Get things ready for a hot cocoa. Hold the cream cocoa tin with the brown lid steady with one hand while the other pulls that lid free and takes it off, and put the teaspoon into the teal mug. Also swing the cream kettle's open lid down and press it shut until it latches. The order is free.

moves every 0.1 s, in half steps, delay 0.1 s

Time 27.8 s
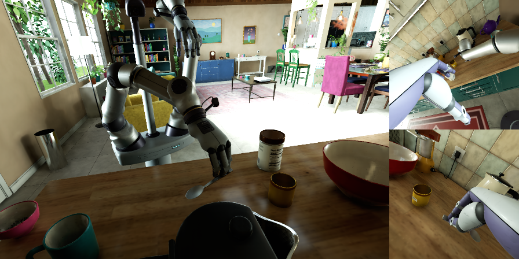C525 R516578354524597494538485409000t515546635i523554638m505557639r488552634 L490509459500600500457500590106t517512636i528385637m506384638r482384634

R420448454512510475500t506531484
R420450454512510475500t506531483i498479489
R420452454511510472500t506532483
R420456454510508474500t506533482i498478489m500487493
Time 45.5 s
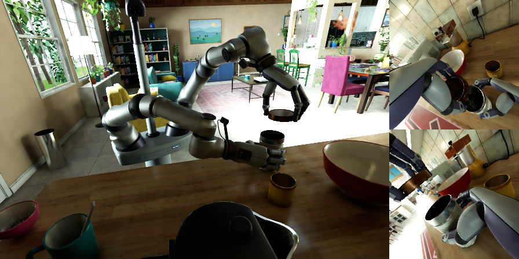C525 R563588391572533561565500424069t517507637i526592638m505593638r484592634 L570554393502600497425504566076t516492637i527401638m505398638r484406634

L578516522498500495500
L574546521
L567574517503500499500
L554588517504498502500
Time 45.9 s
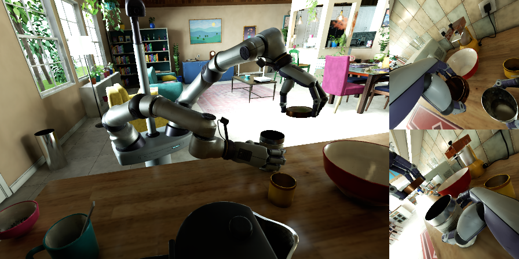C525 R563588391572533561565500424069t517507637i526592638m505593638r484592634 L587557398505600496425507566076t516492637i527400638m506398638r484406634

L541598520505498504500
L529598523505500504500
L520596523505500504500
L511586519502500505500
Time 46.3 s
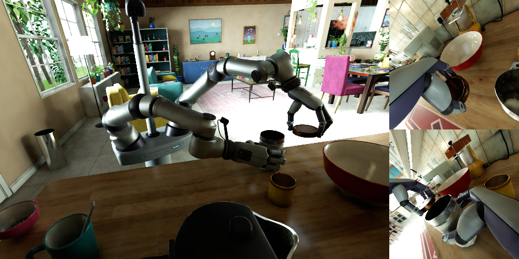C525 R563588391572533561565500424069t517507637i526592638m505593638r484592634 L596578403503600499424503565076t516492637i527400638m506398638r484406634

L504572511
L499558506
L498538504
L500522500
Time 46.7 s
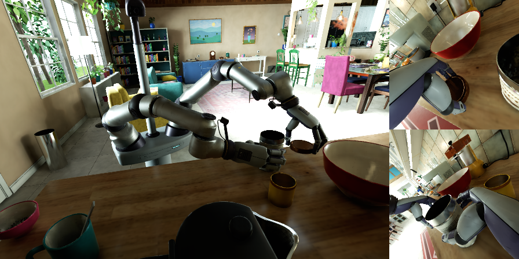C525 R563588391572533561565500424069t517507637i526592638m506593638r484592634 L597594406500600500425500566076t516492637i527400638m506398638r484406634

L498510499
hold
hold
hold
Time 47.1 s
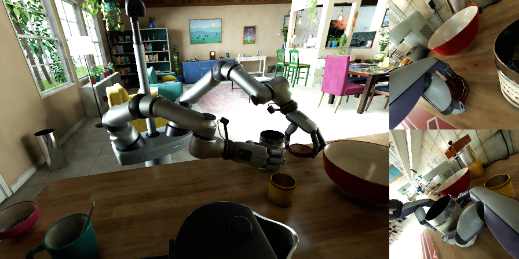C525 R563588391572533561565500424069t517507637i526592638m505593638r484592634 L597597406500600500424500566076t516492637i527400638m505398638r484406634

L500500500t507442482i497538495r500505500
L500506500
L500510500
L500512500i497538495r499503500
L500510500
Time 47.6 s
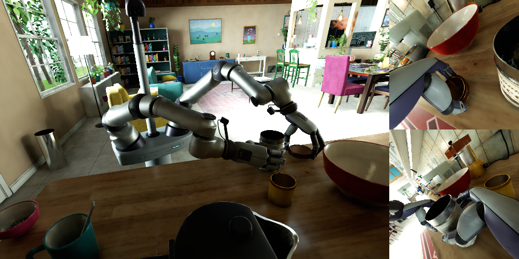C525 R563588391572533561565500424069t517507637i526592638m505593638r484592634 L597598406500600500424500566076t518492637i527400638m505398638r484407634

L500510500
L500512500
L500512500
L500512500
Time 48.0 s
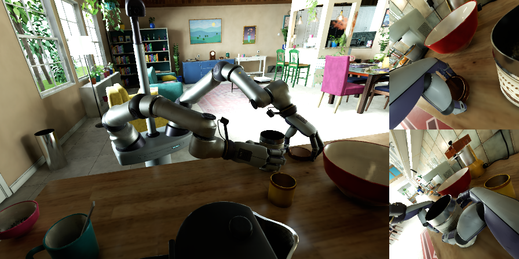C525 R563588391572533561565500424069t517507637i526592638m506593638r484592634 L597601406500600500424500566076t518492637i527400638m506398638r484406634

L500512500
L500500500
hold
hold
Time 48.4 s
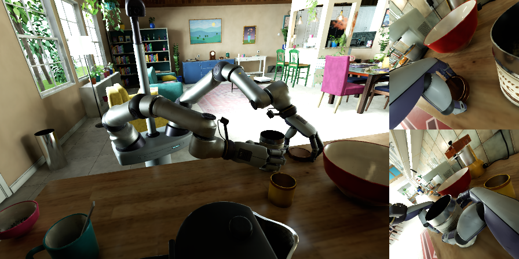C525 R563588391572533561565500424069t517507637i526592638m506593638r484592634 L597601406500600500424500566076t518492637i527400638m505398638r484406634

Lt504442482i497538495r500504499
hold
Li497538495r500503500
Rt501540493i498476497m500486498r500494500 Lt502460493i498525499m500514499r500502500
Rt500510500i500494500m500497500r500499500 Lt501490500i500506500m500503500r500501500
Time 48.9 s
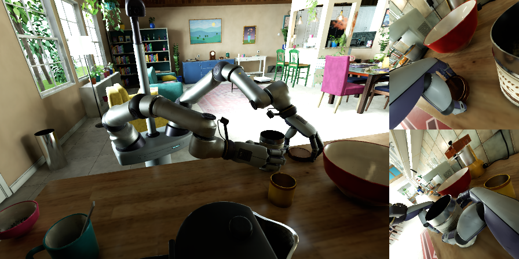C525 R563588391572533561565500424069t517507637i526592638m505593638r484592634 L597601406501600500424500566076t517492637i527400638m506398638r484406634

Rt500499500i500501500m500501500r500501500 Lt500501500i500499500m500499500r500499500
Rt500499500i500501500m500501500r500501500 Lt500501500i500499500m500499500
Rt500499500i500502500m500502500r500502500 Lt500501500i500498500m500498500r500497500
Rt500499500i500502500m500503500r500503500 Lt500501500i500498500m500497500r500497500
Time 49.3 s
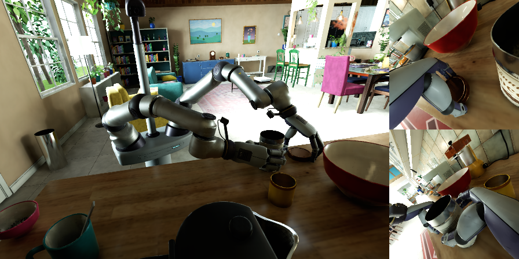C525 R563588391572533561565500424075t516504637i526594638m506595638r484594634 L597601406501600500424500566081t517496637i527398638m505397638r484405634

Rt500495499i501507500m500507500r499507500 Lt500505499i501493500m500493500r499493500
Rt500492499i501511500m500511500r499511500 Lt500512499i501489500m500486500r499489500
Rt500490500i501515500m500515500r499514500 Lt500513499i501492500r499487500
Rt500491500i501512499m500513499r499512500 Lt499508500i501494499m500494500
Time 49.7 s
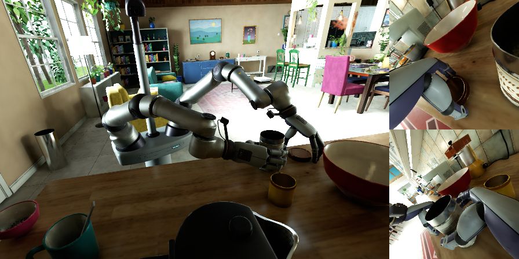C525 R563588391572533561565500424090t516497636i527604638m505604638r484603634 L597601406500600500424500566100t517504636i528389638m505386638r483396634

Rt500495500m500507499 Lt499502501i500498500m500499500r500496500
Rt500499500i500501500m500501500r500502500 Li500500501m500501500
Ri500498500m500498500 Li500503501m500502500
Rr500499500 Lt500499500i500504500m500503500
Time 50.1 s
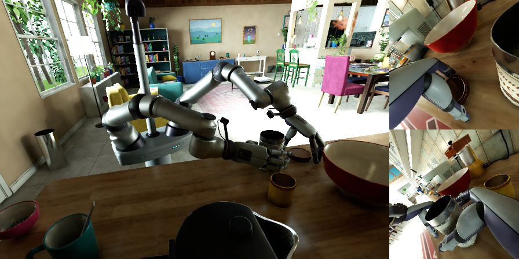C525 R563588391572533561565500424106t516491636i528613638m505613638r483612634 L597601406500600500424500566106t516509637i528386638m506383638r483389634

Ri500499500 Lt500499500i500503500m500504500
Lm500504500
Lm500504500
R498498499 L502498501
R494494495 L502490501
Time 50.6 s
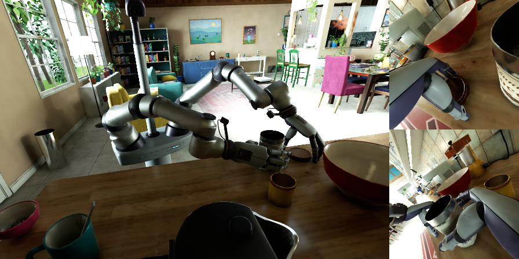C525 R563588391572533561565500424104t516491636i528611638m505612638r483612634 L597601406500600500424500566102t516507637i528390638m505388638r483389634

R486488487 L502478501
R477478480 L500464500
R466468474 L501450503
R455460469 L499438511
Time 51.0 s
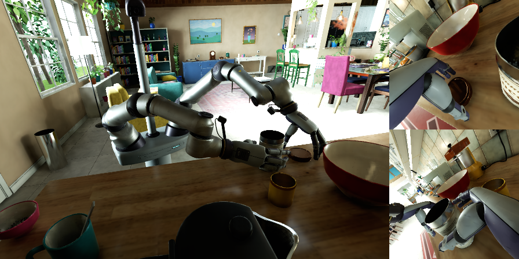C525 R560585389572533561565500424104t516491636i528611638m506612638r483612634 L598597406500600500424500566101t516507637i528390638m506390638r483389634

R445454467 L495428520
R439446475 L491426531
R434442481 L491426542
R427434487 L489424550
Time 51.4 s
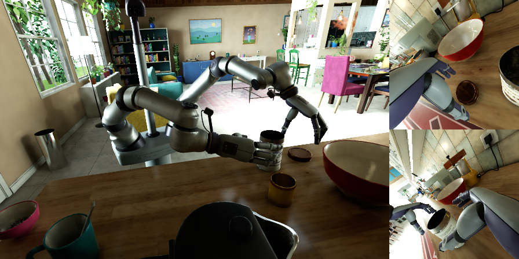C525 R548575382572533561565500424104t516491636i528611638m505612638r483612634 L597582410501600500424501566101t516507637i528390638m505390638r483389634

R424436492 L487430549
R428442498 L487438545
R442456501 L489452537
R459468502 L492468530
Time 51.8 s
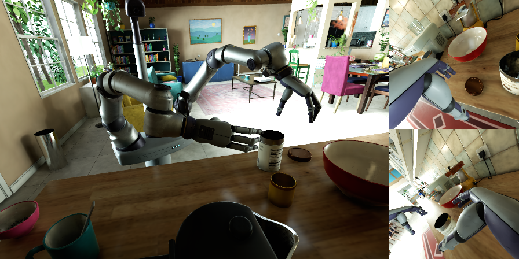C525 R532561380572533561564500424104t516491636i528611638m505612638r483612634 L594566420501600500424501566101t516507637i528390638m506390638r483389634

R475480501 L496480518
hold
R496498500
R500500500
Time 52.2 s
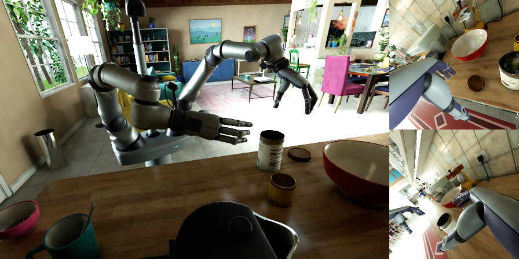C525 R525556381572533561565500424104t516491636i528611638m506612638r483612634 L593561425500600500424501565101t516507637i528390638m505390638r483389634

hold
L500500500
hold
hold
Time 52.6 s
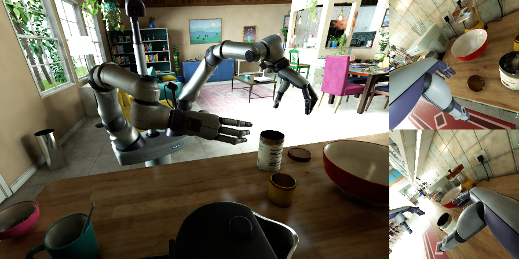C525 R525556381572533561565500424104t516491636i528611638m506612638r483612634 L593561425500600500424500565101t516507637i528390638m505390638r483389634

hold
hold
hold
hold
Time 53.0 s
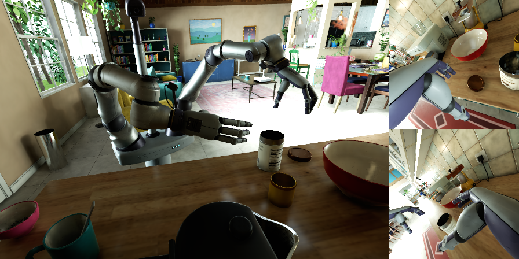C525 R525556381572533561565500424104t516491636i528611638m506612638r483612634 L593561425500600500424500565101t516507637i528390638m506390638r483389634

done
